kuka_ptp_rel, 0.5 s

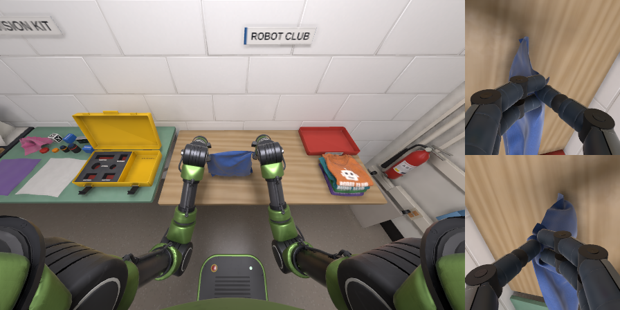R joints -15 8 124 -15 -73 -160, 586 -118 253, 36 8 -93, -93 13 -34, 0, tips 0 -11 146, 12 3 148, -12 4 148. L joints -15 7 125 -18 -74 -158, 580 127 252, 36 -5 -93, 92 18 35, 0, tips 0 4 144, 12 -5 146, -12 -7 146. Torso joints 657. Base. Head 0 52. Camera 109 0 856, 61 0 -79, 0 -100 0

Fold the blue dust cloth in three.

R: PTP_REL {A1 -2.49, A2 -11.35, A3 5.21, A4 -4.24, A5 9.26, A6 4.58}
L: PTP_REL {A1 -3.00, A2 -11.19, A3 4.84, A4 -4.89, A5 8.78, A6 5.57}
